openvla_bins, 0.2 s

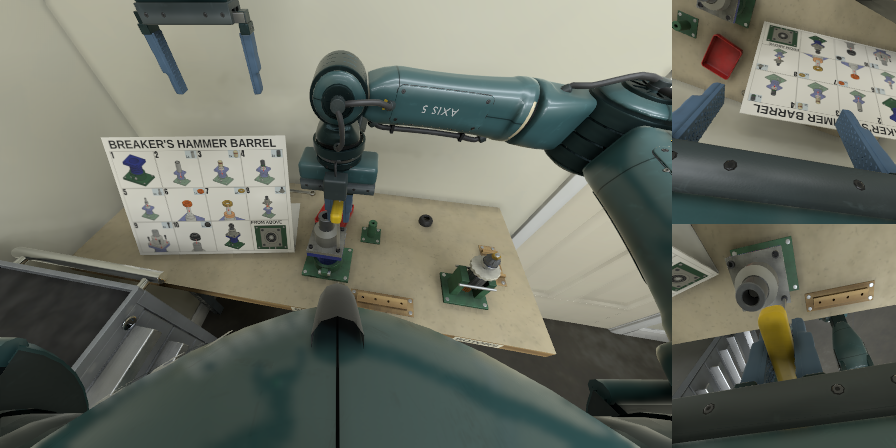R 5 -19 419, 0 63 77, 99 11 -9, 17. L -182 -216 354, 0 64 77, -100 0 0, 110. Base. Head 0 50. Camera 539, 0 -64 -77

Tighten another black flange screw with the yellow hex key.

127 128 128 128 75 62 1 128 128 128 128 128 128 255 128 128 128 128 128
